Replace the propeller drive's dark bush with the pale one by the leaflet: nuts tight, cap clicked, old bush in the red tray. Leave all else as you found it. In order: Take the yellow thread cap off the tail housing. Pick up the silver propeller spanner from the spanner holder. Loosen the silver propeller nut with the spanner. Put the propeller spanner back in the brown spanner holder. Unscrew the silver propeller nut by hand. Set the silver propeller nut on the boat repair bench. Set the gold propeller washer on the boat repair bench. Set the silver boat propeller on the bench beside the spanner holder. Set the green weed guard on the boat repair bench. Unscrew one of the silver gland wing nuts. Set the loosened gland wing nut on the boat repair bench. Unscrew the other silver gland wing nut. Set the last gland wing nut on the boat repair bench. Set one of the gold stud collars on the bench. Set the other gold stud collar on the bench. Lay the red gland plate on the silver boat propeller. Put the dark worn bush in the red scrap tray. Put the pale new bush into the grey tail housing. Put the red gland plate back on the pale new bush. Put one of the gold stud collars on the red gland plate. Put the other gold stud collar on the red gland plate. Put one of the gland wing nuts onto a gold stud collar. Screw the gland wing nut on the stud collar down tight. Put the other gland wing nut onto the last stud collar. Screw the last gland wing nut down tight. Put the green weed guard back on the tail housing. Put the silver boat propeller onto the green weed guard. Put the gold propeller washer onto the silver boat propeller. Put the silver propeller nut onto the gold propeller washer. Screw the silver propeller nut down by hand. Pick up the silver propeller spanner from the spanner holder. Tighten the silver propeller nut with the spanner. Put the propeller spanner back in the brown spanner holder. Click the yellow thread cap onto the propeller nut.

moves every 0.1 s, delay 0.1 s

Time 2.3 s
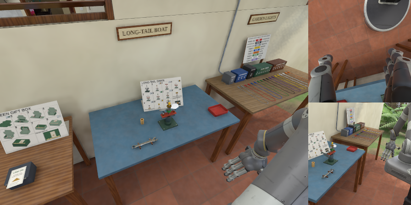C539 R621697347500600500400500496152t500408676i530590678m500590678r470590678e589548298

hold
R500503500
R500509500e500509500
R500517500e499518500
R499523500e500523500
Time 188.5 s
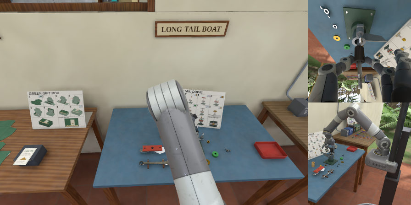C539 R568685409555583510491494599026t500474675i530604672m500523678r470606672e511562330

R500467500i500496502r500498501
R500467501
R500467500
R501467500i500498500r500498501
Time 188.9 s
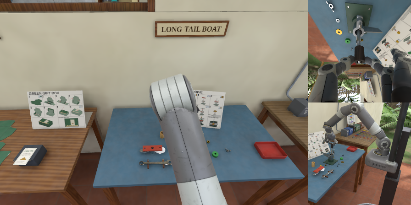C539 R568670409555583510491494599026t500474675i530598675m500523678r470602673e513555324

R501467500
R503471500i500498501
R508477500
R520487499
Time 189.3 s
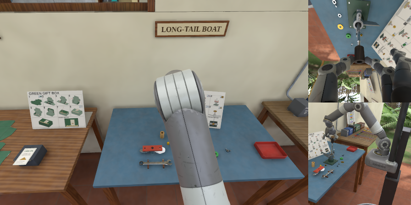C539 R568656409555583510491494599026t500474675i530596676m500523678r470601674e516549318

R534499498
R544510497
R549516496
R551518496
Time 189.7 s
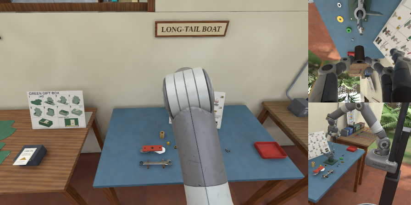C539 R582654409556583510491494599026t500474675i530595676m500523678r470601674e521548319

R551519496
R550519496
R549519497
R550519496
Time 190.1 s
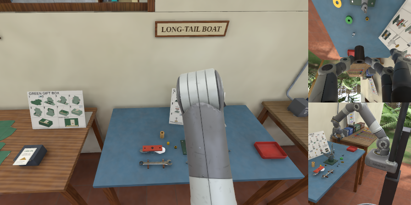C539 R604663407556583509491495599026t500474675i530595677m500523678r470601674e530552326

R551519496
R551519496
R550520497
R550519497
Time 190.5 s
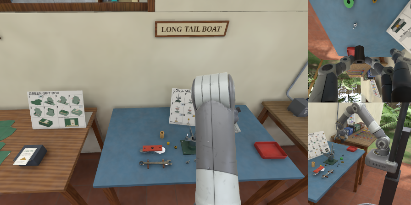C539 R627671406556583509491495599026t500474675i530595677m500523678r470601674e542558332

R550519496
R550519496
R550519496
R550519497
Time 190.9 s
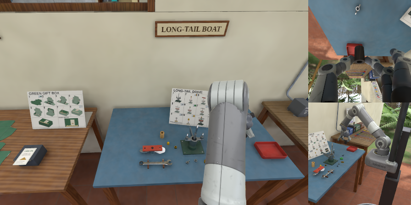C539 R646679404556583509491495600026t500474675i530595677m500523678r470601674e557566337

R550519497
R551519497
R550519497
R550520496
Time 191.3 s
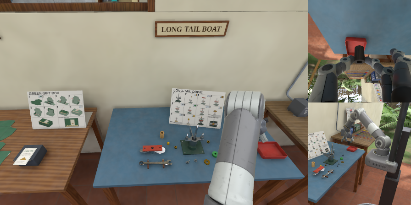C539 R671689403555583509491495600026t500474675i530595677m500523678r470601674e574577339

R549521497
R545523497
R538524498
R526522499
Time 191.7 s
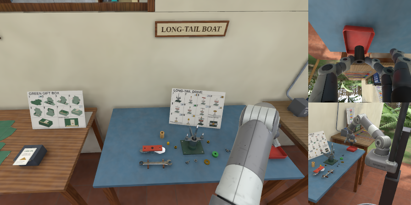C539 R693698401555583509491495600026t500474675i530595677m500523678r470601674e591592338

R514516500
R504510501
R500504501
hold
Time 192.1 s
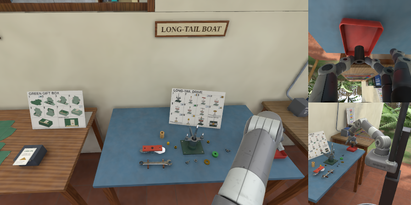C539 R701706401555583509491495599026t500474675i530595677m500523678r470601674e597602337

hold
hold
R500500500
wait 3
R501506500
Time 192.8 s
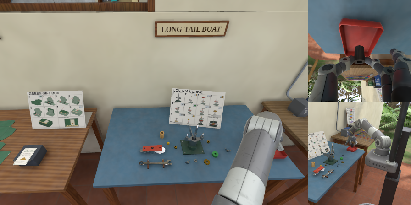C539 R701707401556583510491494599026t500474675i530595677m500523678r470601674e597602337

R503512501
R504518501
R503519501
R502516500
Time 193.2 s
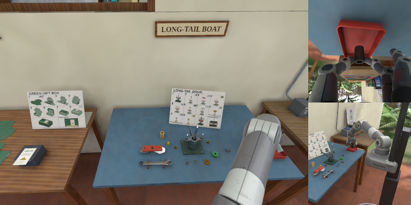C539 R702711401555583510491494599026t500474675i530595677m500523678r470601674e598607337

R501512500
R500508500
R499505500
R500502500
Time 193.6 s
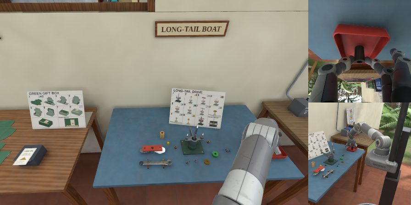C539 R702717401555583510491494599026t500474675i530595677m500523678r470601674e599612337

hold
hold
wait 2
Rt500507498m500490497
R500499500t500501500m500499500
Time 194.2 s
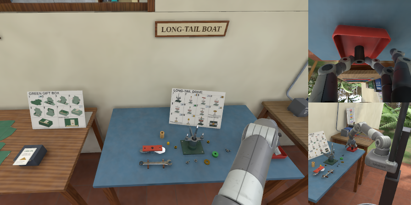C539 R702718402556583510491494599026t500474675i530595677m500523678r470601674e599612337

R499498500t500498500m500501500
R499497500t500497500m500502500
R500492500t500496500m500503500
R500486500t500492500i500508496m500508500r500507496
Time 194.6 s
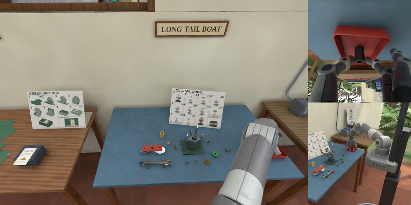C539 R702717402556583510491494599030t500472676i530595677m500526678r470601674e599612337

R496480501t500492500i500517491m500509500r500514491
R489477503i500521487m500507500r500518487
R476475509i500519487r500516488
R463477513i500514489r500511491
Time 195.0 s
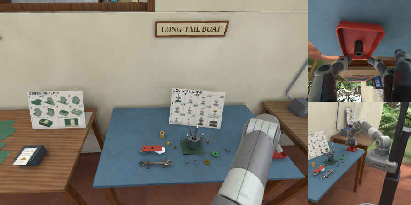C539 R700709402556582510491494599046t500465676i530609669m500534678r470612667e597604338

R455480516r500507494
R451483517i500505495
R450485517r500502498
R449486517
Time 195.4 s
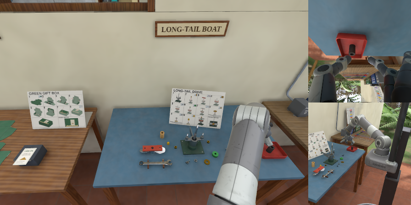C539 R681700409556582511490494599048t500463676i530623659m500535678r470623658e583591342

R449487517
R450486517r500501500
R450486517i500501500
R449486517
